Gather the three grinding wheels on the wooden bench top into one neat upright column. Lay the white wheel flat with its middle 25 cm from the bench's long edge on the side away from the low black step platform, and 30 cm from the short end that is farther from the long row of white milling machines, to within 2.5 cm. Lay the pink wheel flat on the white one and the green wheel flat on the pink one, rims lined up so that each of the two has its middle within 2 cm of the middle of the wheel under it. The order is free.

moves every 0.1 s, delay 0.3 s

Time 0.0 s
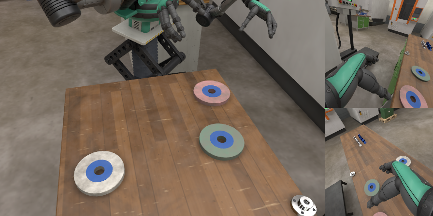C543 R521575420568568472447520418096t515488623i521606624m504606625r487607622l472604602e426571436 L594616493467566432415510551096t515512623i521394624m504394625r487393622l472396602e561644596

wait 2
R501502501502500500500
R504505503505499499500
R506509506508498499500e504505497 L500500500
R508513509511497499500e504505497
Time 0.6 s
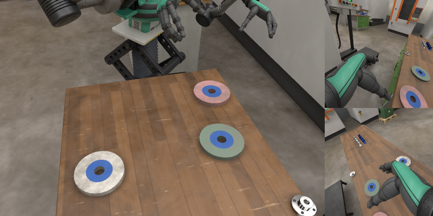C543 R521575420568568473447521418096t515488623i521606624m504606625r487607622l472604602e427571435 L594616493467566432415510551096t515512623i521394624m504394625r487393622l472396602e561644596

R510516511515497498500e506509495
R512519514519497498500e508512495
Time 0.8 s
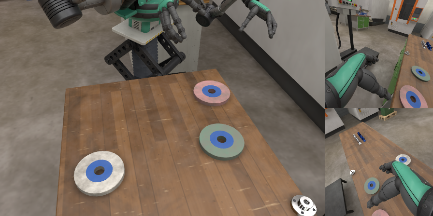C543 R522577421569569477448526419096t515488623i521606624m504606625r487607622l472604602e428572435 L594616493467566432415510551096t515512623i521394624m504394625r487393622l472396602e561644596

R513521518523497498500e510514494
R513523522526497498500e511516494
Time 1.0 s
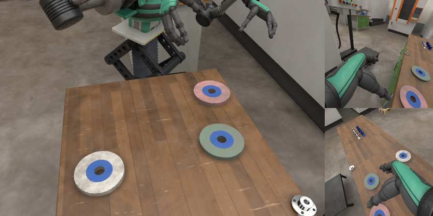C543 R524580424570570485450534420096t515488623i521606624m504606625r487607622l472604602e429574434 L594616493467566432415510551096t515512623i521394624m504394625r487393622l472396602e561643596

R514522525530497497500e511521494 Le501503499
R513521528533497497500e511525495
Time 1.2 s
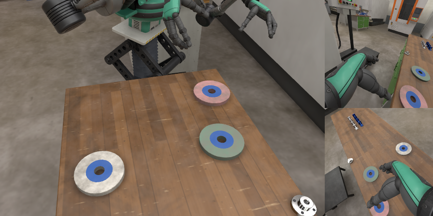C543 R527585428572570498452547426096t515488623i521606624m504606625r487607622l472604602e431576433 L594616493467566432415510551096t515512623i521394624m504394625r487393622l472396602e561643596

R511518531537497497500e509527497
R509514533541498497500e508530499
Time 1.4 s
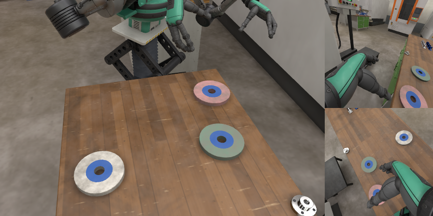C543 R530589433573567513455561435096t515488623i521606624m504606625r487607622l472604602e433580431 L594617493466566432415509551096t515512623i521394624m504394625r487393622l472396602e561644596

R506509532545500497500e506535502
R504502529548501498500e505538505
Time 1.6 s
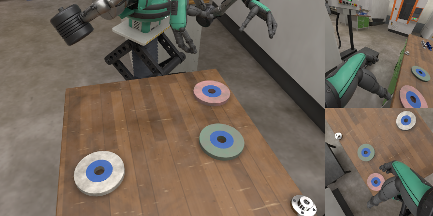C543 R532593440574560530457577452096t515488623i521606624m504606625r487607622l472604602e435585431 L594616493467566432415510551096t515512623i521394624m504394625r487393622l472396602e561644596

R501496524551502498500e504538508
R498489517553502498500e500540512
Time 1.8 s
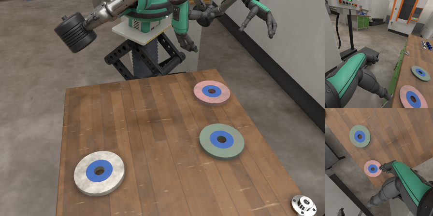C543 R534594447575546547459589477096t515488623i521606624m504606625r487607622l472604602e436592431 L594616493467566432415510551096t515512623i521394624m504394625r487393622l472396602e561644596

R493483506556504498500e496542517
R487479492558505498500e492542523
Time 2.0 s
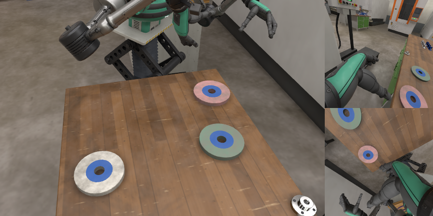C543 R534593453576527559460591510096t515488623i521606624m504606625r487607622l472604602e437600432 L594616493467566432415510551096t515512623i521394624m504394625r487393622l472396602e561644596

R481478476561507497500e488540528
R475477459562508495500e484537533
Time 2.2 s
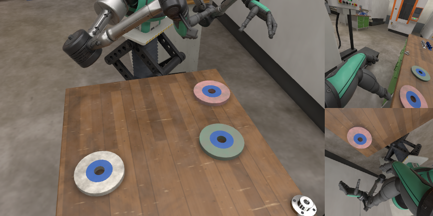C543 R533589455578502563462581544096t515488623i521606624m504606625r487607622l472604602e436608435 L594616493467566432415510551096t515512623i521394624m504394625r487393622l472396602e561644596

R473474443563512492500e484533534
R482465432559518489500e489526529
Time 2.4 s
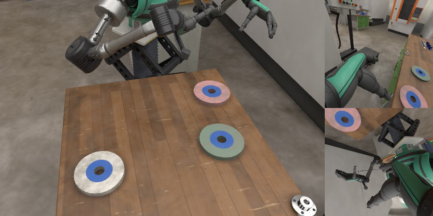C543 R530583451581476554466557575096t515488623i521606624m504606625r488607622l472604602e434616441 L594616493467565432415510551096t515512623i521394624m504394625r487393622l472396602e561644596

R497459432550521488500e498517517
R509456439539521490500e506510505
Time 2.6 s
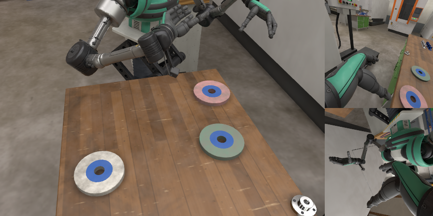C543 R524577439582453533474521594096t515488623i521606624m504606625r488607622l472604602e430623448 L594616493466566432415510551096t515512623i521394624m504394625r487393622l472396602e561644596

R515460446533519493500e510506499
R515466449532517496500e511505498
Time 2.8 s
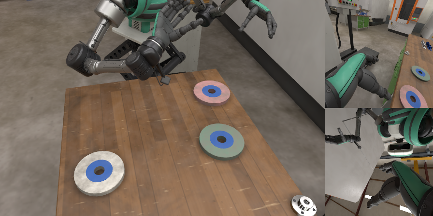C543 R523568424580441501488486598096t515488623i521606624m504606625r488607622l472604602e429626451 L594616493467566432415510551096t515512623i521394624m504394625r487393622l472396602e561644596

R513473450533515498500e512505498
R511481452533514500500e511505497
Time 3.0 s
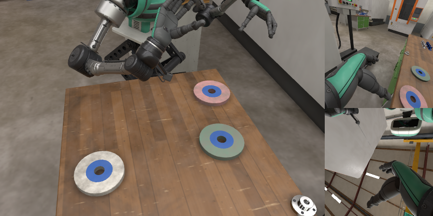C543 R525560412576439477499464593096t515488623i521606624m504606625r488607622l472604602e431627451 L594616493467566432415510551096t515512623i521394624m504394625r487393622l472396602e561644596

R511490455532512501500e511504497
R511498459532510503500
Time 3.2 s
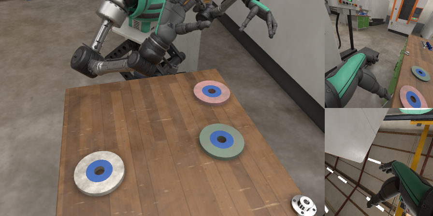C543 R528554401572446457507444582096t515488623i521606624m504606625r488607622l472604602e433628450 L594616493467566432415510551096t515512623i521394624m504394625r487393622l472396602e561643596

R512505465532508505500
R512512471531506507500
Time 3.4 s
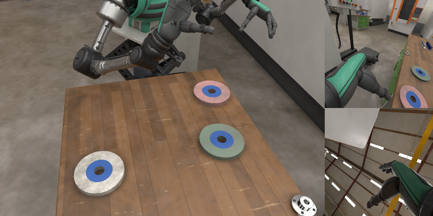C543 R530553390568458440514427567096t515488623i521606624m504606625r488607622l472604602e435628449 L594616493467566432415510551096t515512623i521394624m504394625r487393622l472396602e561644596

R512517476530505508500
R510523479529504510500e509501496
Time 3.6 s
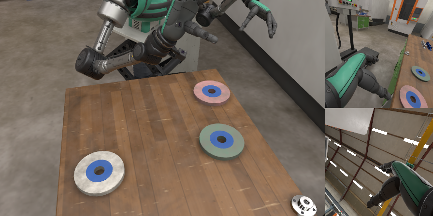C543 R532554382566475429519414548096t515488623i521606624m504606625r488607622l472604602e438629449 L594616493467566432415510551096t515512623i521394624m504394625r487393622l472396602e561643596

R505533479527505512500e507502498
R495545475525507516500e503502500
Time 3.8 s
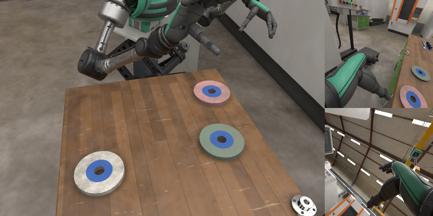C543 R534558377564494424525407528096t515488623i521606624m504606625r488607622l472604602e439629448 L594616493467566432415510551096t515512623i521394624m504394625r487393622l472396602e561644596

R480560466524511521500e497502504
R462575460523513527500e490502507
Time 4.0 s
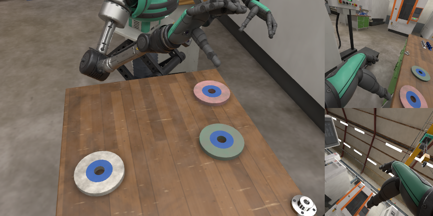C543 R535565372562514423533406509096t515488623i521606624m504606625r488607622l472604602e441629447 L594616493467566432415510551096t515512623i521394624m504394625r487393622l472396602e561644596

R443587459521513531500e484501510
R430591465520510533500e480501512
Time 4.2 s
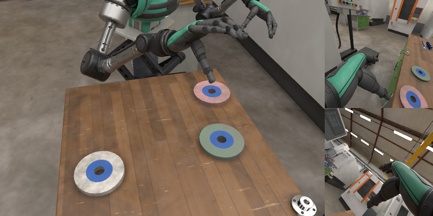C543 R532578366554535423545411491096t515488623i521606624m504606625r488607622l472604602e440630448 L594616493467566432415510551096t515512623i521394624m504394625r487393622l472396602e561644596

R424585475519507532500e479499512
R425575486518504528500e481498511
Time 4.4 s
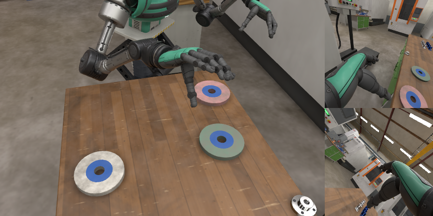C543 R521596357537556426561425473096t515488623i521606624m504606625r488607622l472604602e437630450 L594616493466566432415510551096t515512623i521394624m504394625r487393622l472396602e561644596

R430563496517502524500e482497510
R437552503516500521500e484496509
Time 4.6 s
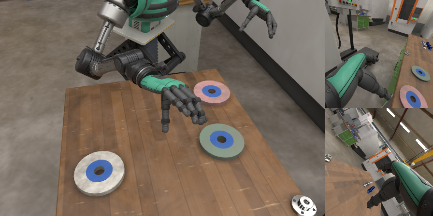C543 R505615352519572433574445461096t515488623i521606624m504606625r488607622l472604602e433630453 L594616493466566432415510551096t515512623i521394624m504394625r487393622l472396602e561644596

R444542507514498518500e486495507
R452534509512497514500e488495506
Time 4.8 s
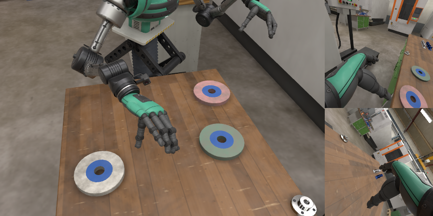C543 R490629351505581442581463455096t515488623i521606624m504606625r488607622l472604602e429630455 L594616493466566432415510551096t515512623i521394624m504394625r487393622l472396602e561644596

R460526510511497511500e490496505
R469519509509498508500
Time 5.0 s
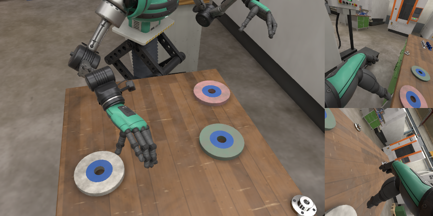C543 R478638352495587451585478453096t515488623i521606624m504606625r488607622l472604602e426629457 L594616493467565432415510551096t515512623i521394624m504394625r487393622l472396602e561644596

R477513507506498506500
R485508505504499504500
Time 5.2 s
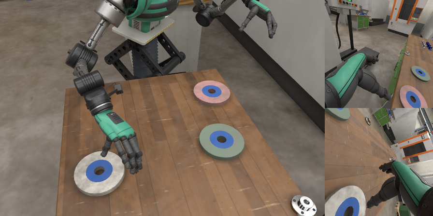C543 R470644355489590457588488454096t515488623i521606624m504606625r488607622l472604602e424628458 L594616493467566432415510551096t515512623i521394624m504394625r487393622l472396602e561644596

R493503503
R498501501
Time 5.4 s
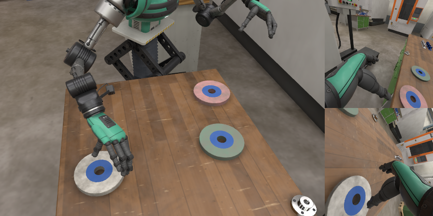C543 R465647356486591461589494455096t515488623i521606624m504606625r488607622l472604602e423628459 L594616493467566432415510551096t515512623i521394624m504394625r487393622l472396602e561644596

hold
hold
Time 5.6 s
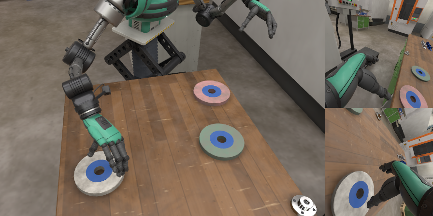C543 R463648357485591463589496455096t515488623i521606624m504606625r488607622l472604602e422628459 L594616493467566432415510551096t515512623i521394624m504394625r487393622l472396602e561644596

hold
R501504499t500502501i500498501m500497500r500497500l500498501
R502509497t500508501i500492501m500492500r500492500l500494503
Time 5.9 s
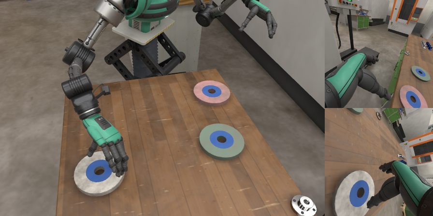C543 R463648357485591463589496455096t515488623i521606624m504606625r488607622l472604602e422628460 L594616493467566432415510551096t515512623i521394624m504394625r487393622l472396602e561644596

R503512496t500511501i500489501m500488500r500488500l500492504
R503511496t500512500i500488500m500488500r500488500
R503511497t500510501i500496500m500498500r500495500l500496502
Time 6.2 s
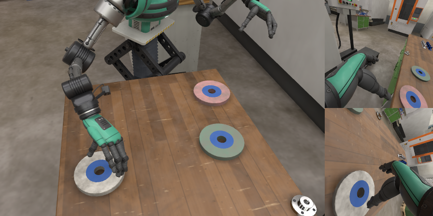C543 R463649357485592463589496455096t515489623i521604625m504605625r488605622l472603603e422628459 L594616493467566432415510551096t515512623i521394624m504394625r487393622l472396602e561644596

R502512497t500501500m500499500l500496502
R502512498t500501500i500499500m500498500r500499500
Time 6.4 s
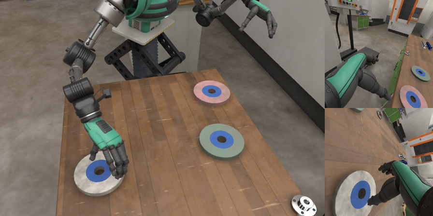C543 R463652356485592463589496455084t515497624i521596626m504596625r488597622l472598606e423628459 L594616493467566432415510551096t515512623i521394624m504394625r487393622l472396602e561644596

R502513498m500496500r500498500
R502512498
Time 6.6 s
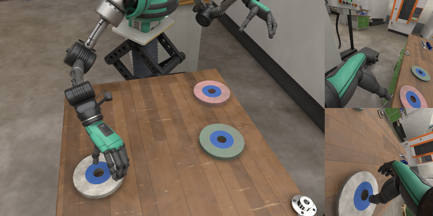C543 R464654355485592463589496455075t515503625i521593625m504594625r488593622l472596607e424629459 L594616493467566432415510551096t515512623i521394624m504394625r487393622l472396602e561644596

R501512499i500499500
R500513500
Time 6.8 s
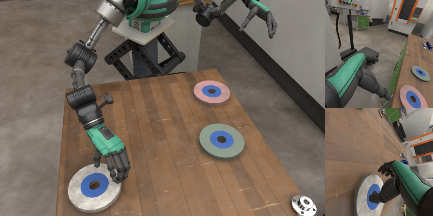C543 R464657355485592463589496455075t515502624i521592625m504593625r488593622l472593608e424629459 L594616493467566432415510551096t515512623i521394624m504394625r487393622l472396602e561644596

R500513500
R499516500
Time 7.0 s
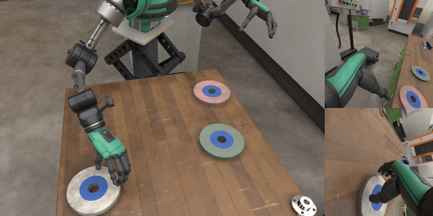C543 R465659354485592463589496454073t515503624i521591625m504591625r488592622l472593608e425630459 L594616493467566432415510551096t515512623i521394624m504394625r487393622l472396602e561644596

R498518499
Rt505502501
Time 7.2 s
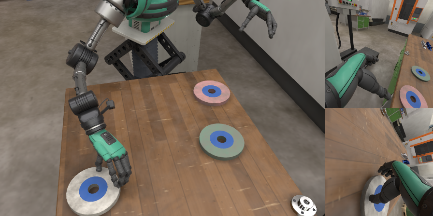C543 R465660354484591462589496454074t514502624i521591625m504591625r488591622l472593608e425630459 L594616493467565432415510551096t515512623i521394624m504394625r487393622l472396602e561644596

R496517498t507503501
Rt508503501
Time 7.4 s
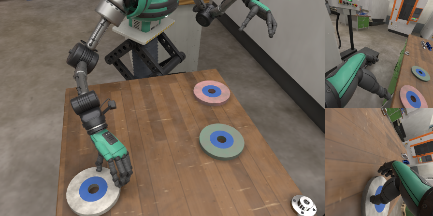C543 R466661355483591462589497454075t511501624i521591625m504591625r488591622l472593608e425630459 L595616494466565432415510551096t515512623i521394624m504394625r487393622l472396602e561644596

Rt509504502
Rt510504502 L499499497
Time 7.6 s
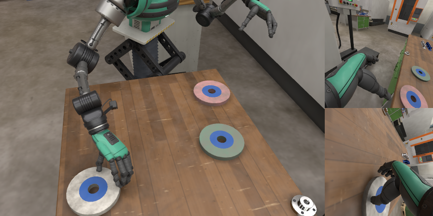C543 R466661355482591462589498454075t510501623i521591625m504591625r488591622l472593608e425630459 L595616494466565432415510551096t515512623i521394624m504394625r487393622l472396602e561644596

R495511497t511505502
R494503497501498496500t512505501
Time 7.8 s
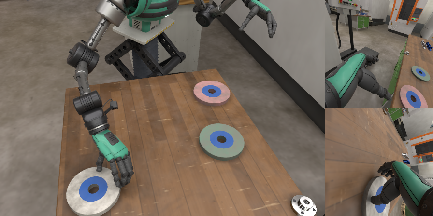C543 R466661355482591462589499454075t510501623i521591625m504591625r488591622l472593608e425630459 L594616494466565432415510551096t515512623i521394624m504394625r487393622l472396602e561644596

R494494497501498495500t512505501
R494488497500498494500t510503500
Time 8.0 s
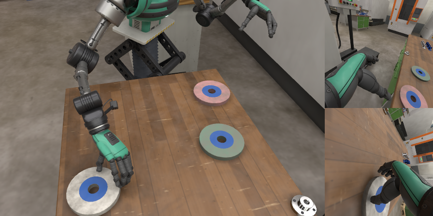C543 R466661355481591463589499454074t511502624i521591625m504591625r488591622l472593608e425630459 L595616494466565432415510551096t515512623i521394624m504394625r487393622l472396602e561644596

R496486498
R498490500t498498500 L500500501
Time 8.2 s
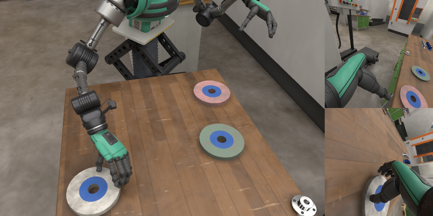C543 R464660354483592463589498455071t517505625i521591625m504591625r488591622l472593608e424629459 L594616493466566432415510552096t515512623i521394624m504394625r487393622l472396602e561644596

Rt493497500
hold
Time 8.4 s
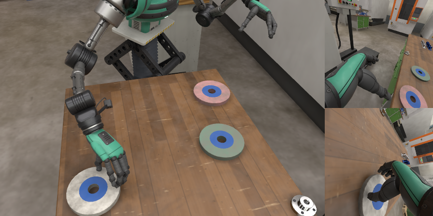C543 R463657353487592463589495455070t523506625i521591625m504591625r488591622l472593608e424629458 L594616493467566432415510552096t515512623i521394624m504394625r487393622l472396602e561644596

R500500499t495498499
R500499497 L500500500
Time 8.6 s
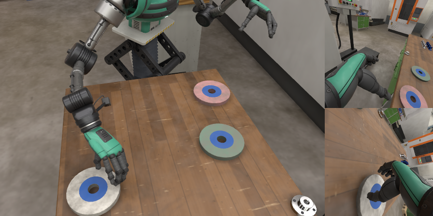C543 R463656354487592463589494456071t520504625i521591625m504591625r488591622l472593608e424629458 L594616493467566432415510551096t515512623i521394624m504394625r487393622l472396602e561644596

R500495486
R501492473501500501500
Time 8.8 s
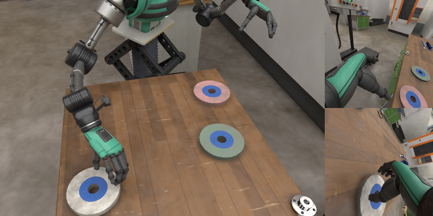C543 R463657353487592463589494456072t516503625i521591625m504591625r488591622l472593608e424629459 L594616493467566432415510551096t515512623i521394624m504394625r487393622l472396602e561644596

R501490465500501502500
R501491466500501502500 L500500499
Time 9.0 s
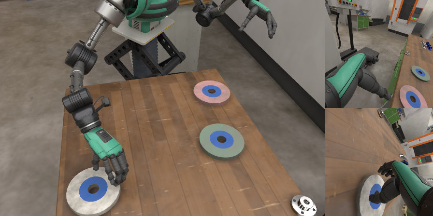C543 R463656352487592463589494456073t515503624i521591625m504591625r488591622l472593608e425628457 L594616493467566432415510551096t515512623i521394624m504394625r487393622l472396602e561644596

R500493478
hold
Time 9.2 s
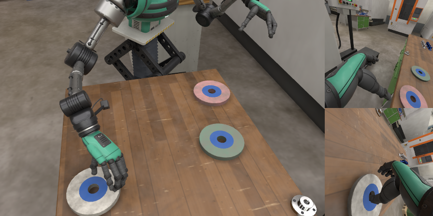C543 R464654344486592463589496455073t515502624i521591625m504591625r488591622l472593608e427623450 L594616493467566432415510551096t515512623i521394624m504394625r487393622l472396602e561644596

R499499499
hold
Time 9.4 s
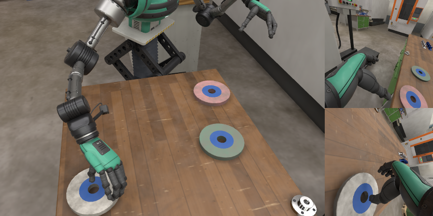C543 R464652339485592464589496455073t515502624i521591625m504591625r488591622l472593608e430620446 L594616493467566432415510551096t515512623i521394624m504394625r487393622l472396602e561644596

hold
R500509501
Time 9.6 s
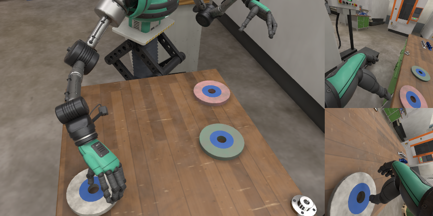C543 R464652339485592464589496455073t515502624i521591625m504591625r488591622l472593608e430620445 L594616493467566432415510551096t515512623i521394624m504394625r487393622l472396602e561644596

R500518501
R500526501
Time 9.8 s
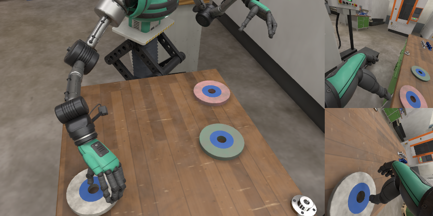C543 R463652339485592463589496455073t515502624i521591625m504591625r488591622l472593608e430619445 L594616493467566432415510551096t515512623i521394624m504394625r487393622l472396602e561644596

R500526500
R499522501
